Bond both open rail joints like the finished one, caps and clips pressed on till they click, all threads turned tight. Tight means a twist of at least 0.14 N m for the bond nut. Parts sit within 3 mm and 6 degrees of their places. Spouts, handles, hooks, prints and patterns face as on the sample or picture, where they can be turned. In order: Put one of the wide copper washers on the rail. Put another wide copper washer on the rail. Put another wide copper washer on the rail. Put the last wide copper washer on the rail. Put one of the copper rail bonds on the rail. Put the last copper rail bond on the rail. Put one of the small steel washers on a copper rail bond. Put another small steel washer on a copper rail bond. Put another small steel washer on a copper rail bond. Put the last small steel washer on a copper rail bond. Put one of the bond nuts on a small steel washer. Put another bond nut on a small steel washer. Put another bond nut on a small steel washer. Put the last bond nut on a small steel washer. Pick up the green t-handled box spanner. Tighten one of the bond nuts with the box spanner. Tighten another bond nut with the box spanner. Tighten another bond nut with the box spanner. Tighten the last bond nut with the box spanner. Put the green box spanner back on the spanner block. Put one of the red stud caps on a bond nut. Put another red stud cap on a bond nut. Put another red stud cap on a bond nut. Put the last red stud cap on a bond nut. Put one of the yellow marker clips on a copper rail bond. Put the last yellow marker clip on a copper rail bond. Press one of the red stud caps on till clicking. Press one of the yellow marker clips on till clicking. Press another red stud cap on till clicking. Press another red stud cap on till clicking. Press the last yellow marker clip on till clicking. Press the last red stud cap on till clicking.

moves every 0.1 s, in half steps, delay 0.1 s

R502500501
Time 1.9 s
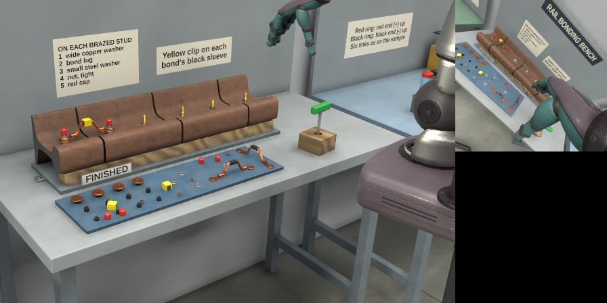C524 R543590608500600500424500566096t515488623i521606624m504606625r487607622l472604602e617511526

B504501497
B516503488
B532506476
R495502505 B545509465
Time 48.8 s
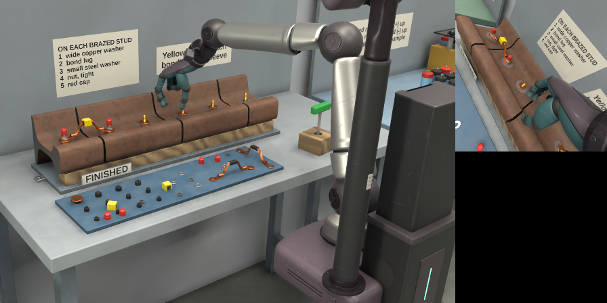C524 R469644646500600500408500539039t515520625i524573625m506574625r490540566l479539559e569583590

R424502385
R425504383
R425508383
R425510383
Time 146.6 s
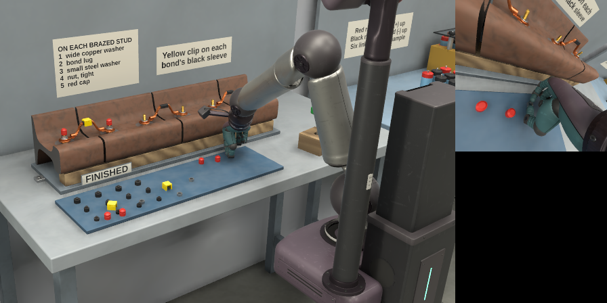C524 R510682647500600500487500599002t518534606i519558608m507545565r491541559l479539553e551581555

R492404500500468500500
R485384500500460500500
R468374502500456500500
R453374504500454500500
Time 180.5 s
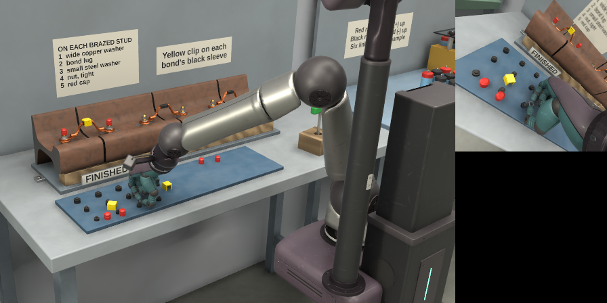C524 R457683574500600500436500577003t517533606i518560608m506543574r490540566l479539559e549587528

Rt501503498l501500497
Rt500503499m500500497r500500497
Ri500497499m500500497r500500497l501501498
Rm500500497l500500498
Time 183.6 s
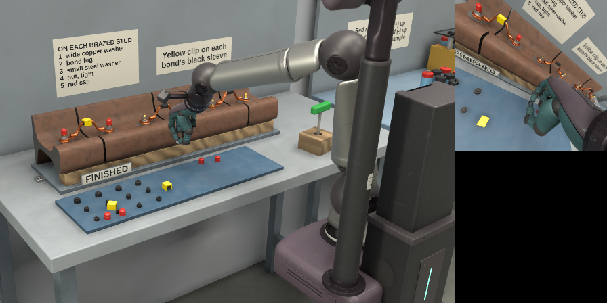C524 R478659616500600500452501587002t518534606i519558608m506543566r491541559l480539554e563578546

R562470621502514501500
R562472621502514501500
R562474621502514501500
R564476622500514500500
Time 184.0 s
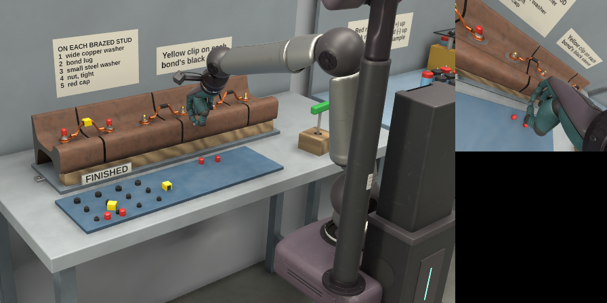C524 R488654636500600500459500591002t518534606i519558608m506543566r491541559l480539554e561578551

R564476622500514500500
R564478622500514500500
R564480622502514501500
R564482622502514501500
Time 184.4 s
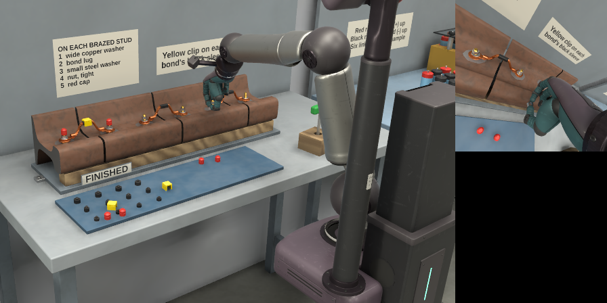C524 R498650657501600499466501594002t518534606i519558608m506543566r491541559l480539554e555579558

R564484622502516501500
R564486622500516500500e456530577
R564488622500514500500e458534584
R565494622500514500500
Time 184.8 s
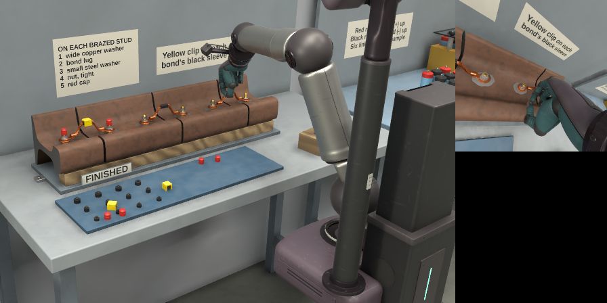C524 R509647677501600500475501597002t518534606i519558608m506543566r491541559l480539554e547583569

R564498622502514501500
R561508617502514501500
R556518605502512501500
R541532576
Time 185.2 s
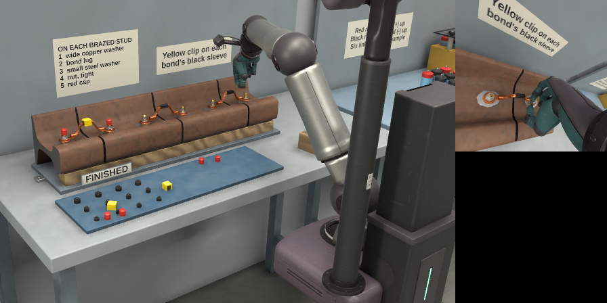C524 R519647698501600499483501598002t518534606i519558608m506543566r491541559l480539554e542590584

R525538544502506501500
R512528518
hold
R504504501
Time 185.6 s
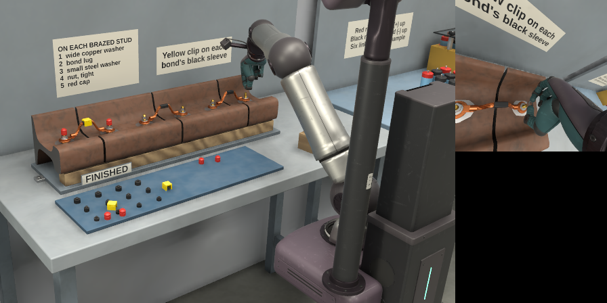C524 R524652708501600500486500599002t518534606i519558608m506543566r491541559l480539554e542594593

hold
hold
hold
R501498498
hold
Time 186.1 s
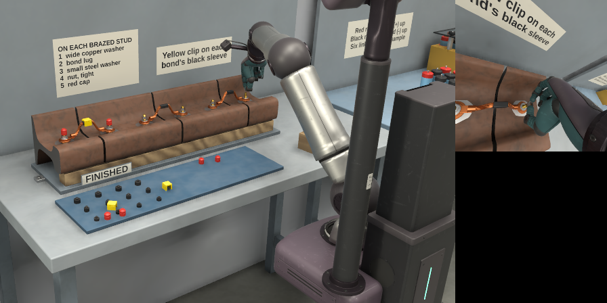C524 R524653708501600500487500599002t518534606i519558608m506543566r491541559l480539554e541594593

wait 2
R502506499499500502500
R502516499
R504522499
R502524499
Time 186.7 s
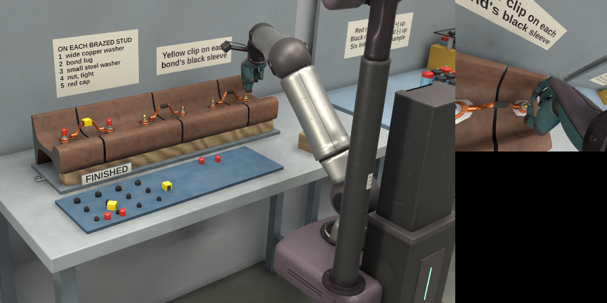C524 R524655708500600500487500599002t518534606i519558608m506543566r491541559l480539554e542594594

R502522499
R502518499
hold
R502504499
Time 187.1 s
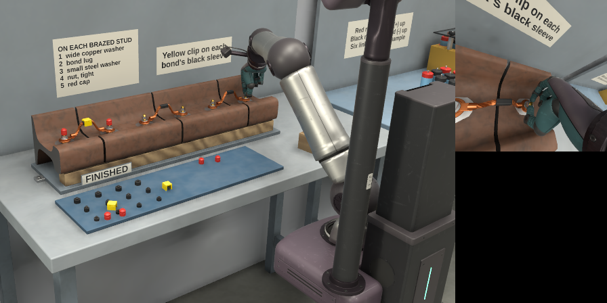C524 R524658708500600500487500599001t518534606i519558608m506543566r491541559l480539554e541595594

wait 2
Rt500501499i500498499
Rt500500501i500499500
Rt500498500i500502500
Rt500495502i500504500
Rt500491502i499509500m500500502r500500502l500500501
Rt500493501m500500505r500499503l499500503
